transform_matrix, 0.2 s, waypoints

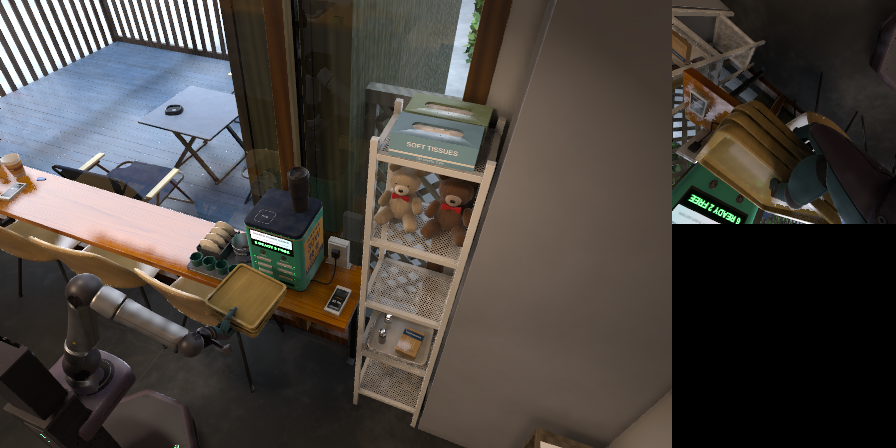R 390 -413 171, 100 -1 3, 3 0 -100, 48, tips 16 23 123, 21 87 126, 4 86 125, -12 85 121, -26 84 108. Base. Camera -338 -1074 1474, 68 26 -68, 36 -93 0
matrix: -0.005 0.029 1.000 0.390 -1.000 0.005 -0.005 -0.413 -0.005 -1.000 0.029 0.171; gripper: 0.048; thumb: 0.016 0.023 0.123; index: 0.021 0.087 0.126; middle: 0.004 0.086 0.125; ring: -0.012 0.085 0.121; little: -0.026 0.084 0.108
base: 0.000 0.000 0.000

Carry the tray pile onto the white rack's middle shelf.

matrix: -0.005 0.051 0.999 0.389 -1.000 0.002 -0.005 -0.413 -0.002 -0.999 0.051 0.174; gripper: 0.033; thumb: 0.014 0.048 0.116; index: 0.021 0.068 0.125; middle: 0.005 0.062 0.119; ring: -0.012 0.080 0.120; little: -0.027 0.084 0.108
base: 0.000 -0.004 0.000
